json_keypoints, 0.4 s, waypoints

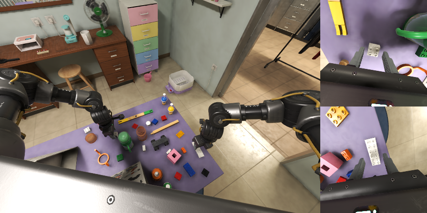R 404 -170 56, 0 0 -100, 46 -89 0, 50. L 406 351 36, 0 0 -100, -93 -37 0, 50. Base. Camera 123 12 750, 60 10 -80, 16 -99 0
{"right": {"points": [403.6, -169.7, 176.2, 387.7, -138.6, 56.2, 419.7, -200.9, 56.3]}, "left": {"points": [406.8, 351.9, 155.6, 373.8, 338.5, 35.7, 439.1, 364.5, 35.4]}, "base": [0.0, 0.0, 0.000]}

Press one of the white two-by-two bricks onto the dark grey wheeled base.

{"right": {"points": [404.6, -170.1, 176.8, 388.1, -139.2, 56.8, 420.5, -201.2, 56.8]}, "left": {"points": [406.7, 351.2, 135.6, 374.0, 338.1, 15.6, 438.9, 364.9, 15.5]}, "base": [0.2, 0.0, 0.000]}
